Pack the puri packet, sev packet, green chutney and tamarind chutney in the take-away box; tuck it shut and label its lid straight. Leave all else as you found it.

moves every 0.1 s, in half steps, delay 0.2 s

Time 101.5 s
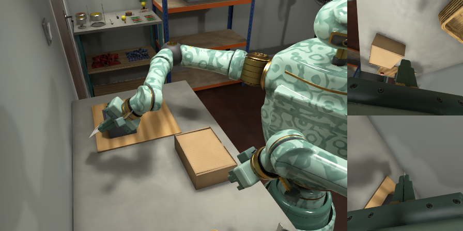C536 R435641428419559504441419501000e496604496 L534639371465582545418497442000e619607318

R597496417503424490500
R604496423504424492500
R613494431504424492500e505494513
R620494439505426492500
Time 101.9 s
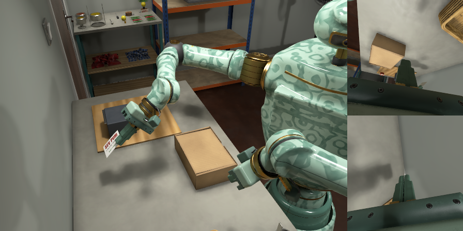C536 R454640409432564463445423468000e498605502 L534639371465582545418497442000e619607318

R626494447506424493500
R626496456507424495500
R628496466507424495500
R629494474509424497500
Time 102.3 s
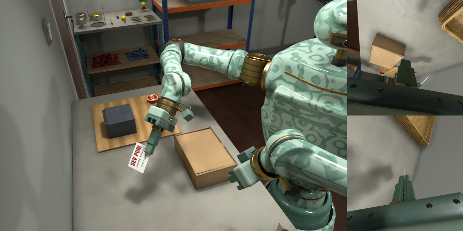C536 R479639396464568436469427439000e499604503 L534639371465582545418497442000e618607318

R627494481509426497500
R627492487508426497500e485480465
R623492493508428497500e484476457
R612494497508434499500
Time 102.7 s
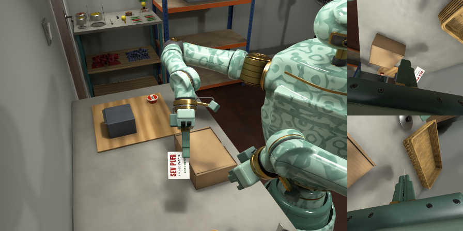C536 R507638390503573432506432427000e497603499 L534639371465582545418497442000e618607318

R587496498506448500500
R558496500504464499500
R530496500501482497500
hold
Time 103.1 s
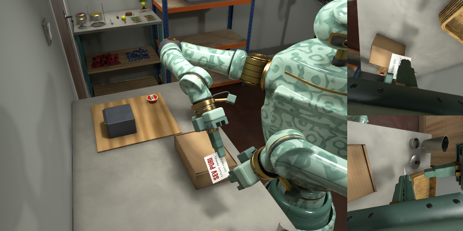C536 R530637389532577444539436434000e494598490 L534639371465582545418497442000e618607318

hold
R501500502
R501500502500498500500 B500500499
B498499490
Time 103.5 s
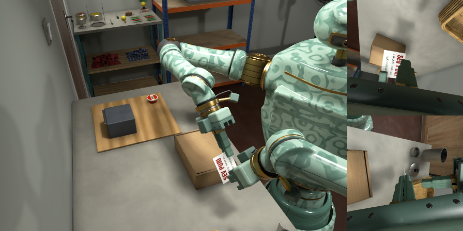C536 R534636389537577448544436437000e494598487 L534639371465582545418497442000e618607318

R500498500500500500500 B495499475
B491498458
R501498504 B488497445
B487497439
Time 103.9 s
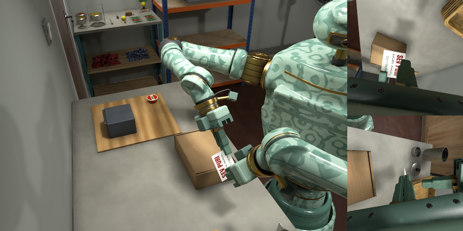C536 R533636393535577447542436436000e496598493 L532639375466582547416497445000e615607320

B487498437
B488498443
B490498453
B493498468
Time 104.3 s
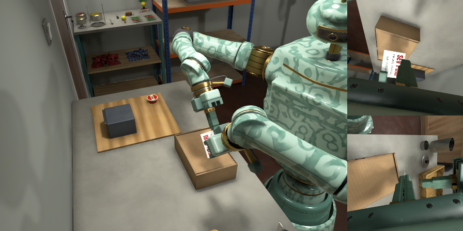C536 R528636416525577441530436429000e510598520 L524639398475582552408497461000e596607329

B497499486
hold
hold
hold
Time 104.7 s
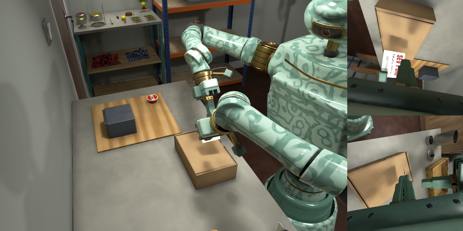C536 R528636429519577439522436427000e520598535 L522639412481582554404497471000e586607336

hold
hold
hold
R499520496 L501508504
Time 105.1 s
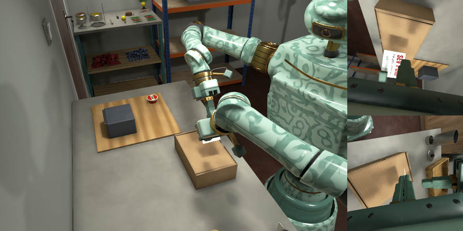C536 R528636428519577439523436427000e520598535 L522639412481582554405497470000e586607335

R497542492 L502516510
R496556489499502503500 L504526516497500499500
R494558489 L505534519497498499500
R496546500499502503500 L505540526498498501500
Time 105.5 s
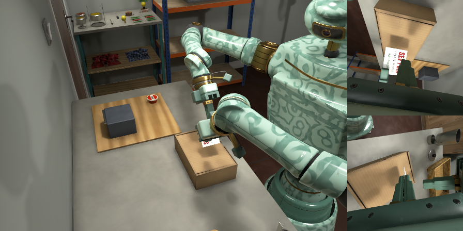C536 R527641427519577439523436427000e519600534 L522641412481582554405497470000e586608336

R495534508 L504546528498498501500
R495526517 L503542526497498499500
R494524519 L501536521
R495524517 L500534517
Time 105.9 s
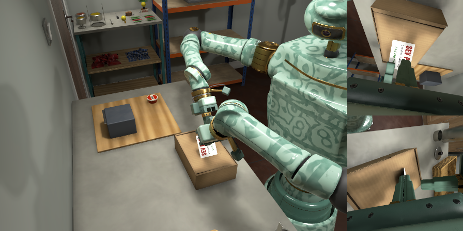C536 R526652427517577438523436427000e518604533 L523650418480583552405497469000e584612338

R497522514 L499528515498500501500
R498520511 L498520511
R499518509 L499518509
R500510504 L500522504
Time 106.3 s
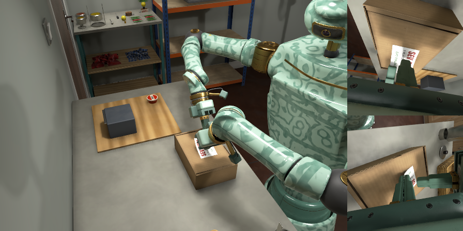C536 R525657430517577438523436427000e520607537 L523657422481584551405497469000e582616341

R500504500500500500510 L498526501
R502500499500500500508 L500518500
hold
hold
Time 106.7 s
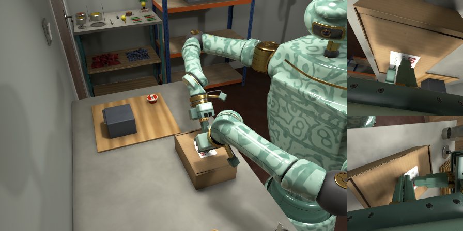C536 R524660432517577438523436427010e521608537 L522662423480584551405497469000e582618342

R501498502
R498496507
R495494517
R490492531
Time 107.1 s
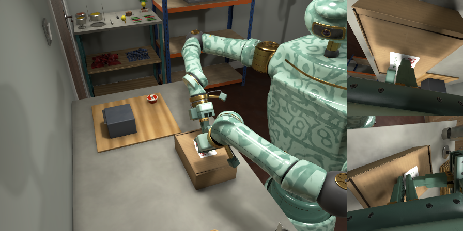C536 R524660432517577438523436427006e521608538 L522662423480584551405496469000e582619342

R485490542
R485490542
R488492532
R494496517
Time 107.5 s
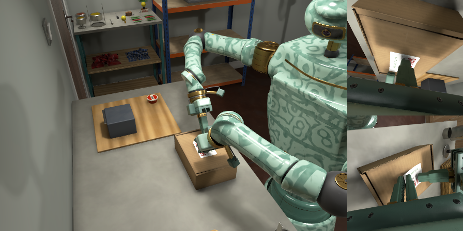C536 R522658438517577438523436427006e525609543 L522662423480584551405496469000e582619342

hold
hold
R500500500
hold
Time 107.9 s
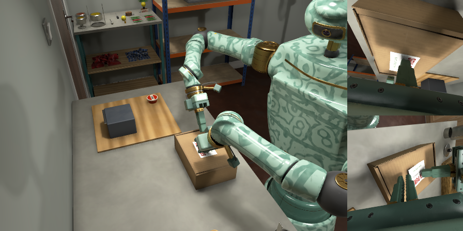C536 R521657442517577438523436427006e529609547 L522662423480584551405496469000e582619342

hold
hold
R498500501
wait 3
R491504503499498498500 L501500502492500496500
R480508509 L500492506485500493500
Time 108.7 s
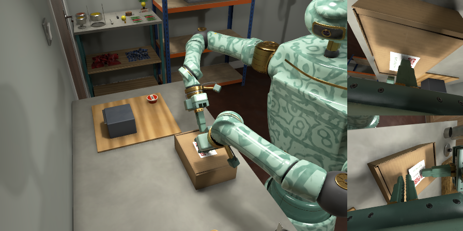C536 R521657443517577438523436427006e529609547 L522662423480584551405496469000e582619342

R476508511499496498500 L498492522483500494500
R481508511 L497496533483500495500
R489512506501498497500 L498506522489498498500
R494516502 L498512507
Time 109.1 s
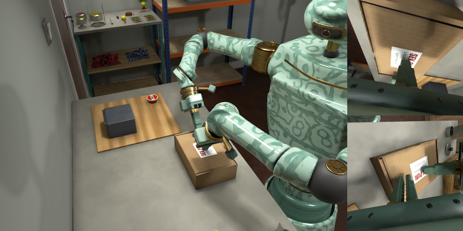C536 R517659444519576438524435427006e529610547 L522661426484589542405497469000e578614346

L502508499500500500500
R500506500501500502500 L502504499
hold
hold
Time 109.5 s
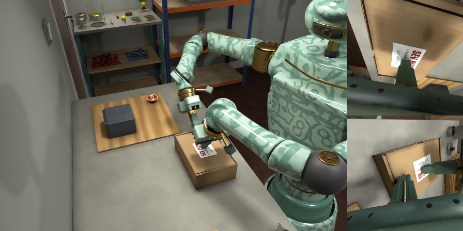C536 R515661445521576439523435427005e528610547 L521662428484590539405496469000e576612350

L509504473
L514504457
L503504486
L488504532
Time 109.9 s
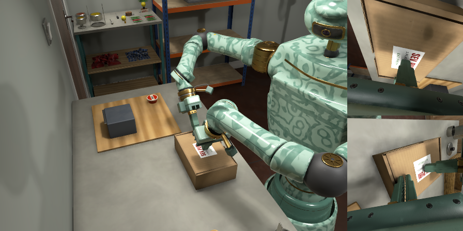C536 R515661445520576438524435428005e528610547 L522662425484590539405496469000e577612349

L480504563
L481502565
L490496542
L504492516
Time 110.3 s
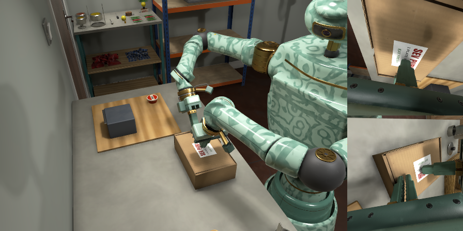C536 R515661446520577439524436427005e529610547 L520662431484591539405497469000e575612352

L518494504
L530502506
L523508504
L508508499
